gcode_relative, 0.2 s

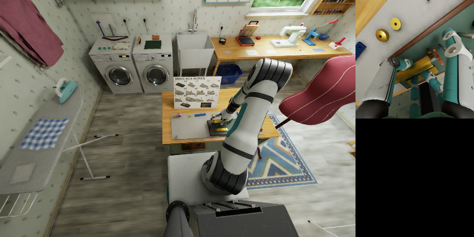R 485 -237 84, 0 2 -100, -100 2 0, 24, tips 0 -21 147, 90 -29 145, 11 16 146, -12 16 146, -89 -29 145. Base. Camera 3 194 941, 53 -5 -84, -9 -100 1

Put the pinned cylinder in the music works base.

G91 G1 X-0.7 Y-0.8 Z-4.4 A2.8 B0.3 C0.3 S8.9
M100 (middle) 1.8 -0.1 0.6
